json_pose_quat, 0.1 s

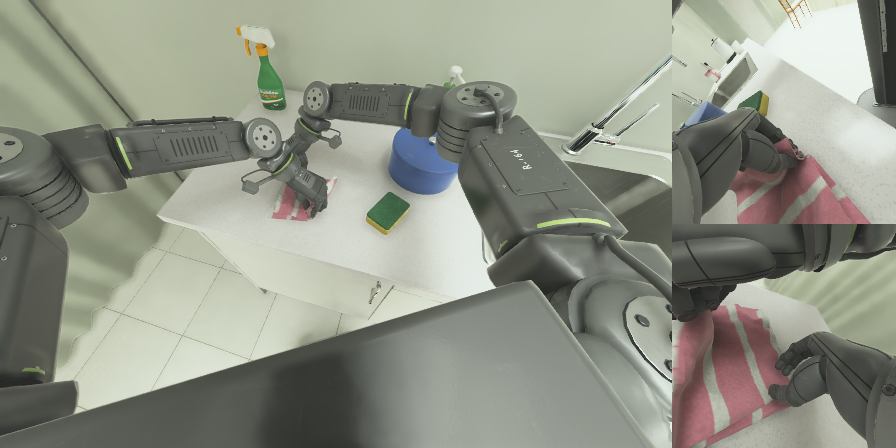R 562 -24 928, 0 0 -100, -15 99 0, 20, tips 13 23 104, 20 56 105, 5 56 106, -8 34 55, -18 33 50. L 436 -47 933, 1 0 -100, 53 85 0, 0, tips 11 -30 105, 21 -41 105, 3 -41 106, -9 -36 47, -18 -35 42. Camera 121 -18 1389, 50 -14 -86, -26 -97 0
{"right": {"position": [0.562, -0.024, 0.928], "rotation": [0.002, 0.074, -0.997, -0.001], "gripper": 0.020, "thumb": [0.013, 0.023, 0.104], "index": [0.020, 0.056, 0.105], "middle": [0.005, 0.056, 0.106], "ring": [-0.008, 0.034, 0.055], "little": [-0.018, 0.033, 0.050]}, "left": {"position": [0.436, -0.047, 0.933], "rotation": [0.003, 0.273, 0.962, 0.000], "gripper": 0.000, "thumb": [0.011, -0.030, 0.105], "index": [0.021, -0.041, 0.105], "middle": [0.003, -0.041, 0.106], "ring": [-0.009, -0.036, 0.047], "little": [-0.018, -0.035, 0.042]}}

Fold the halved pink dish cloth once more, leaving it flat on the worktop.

{"right": {"position": [0.566, -0.034, 0.928], "thumb": [0.013, 0.022, 0.104], "middle": [0.005, 0.056, 0.105], "ring": [-0.009, 0.034, 0.055]}, "left": {"position": [0.436, -0.047, 0.932], "thumb": [0.015, -0.052, 0.097], "index": [0.017, -0.031, 0.101], "middle": [0.004, -0.031, 0.101]}}
